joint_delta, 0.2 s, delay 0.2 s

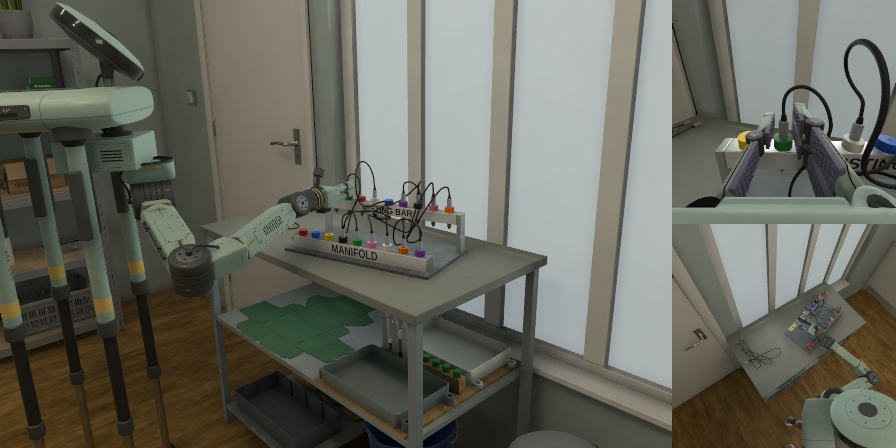R joints 69 73 -87 127 -124 13 20, 763 157 959, 62 78 1, 78 -62 3, 24. Torso joints 574. Base. Camera 677 -1476 1313, 3 96 -27, 100 -4 -4

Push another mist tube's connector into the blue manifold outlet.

R538594540533569498517500 B500500500
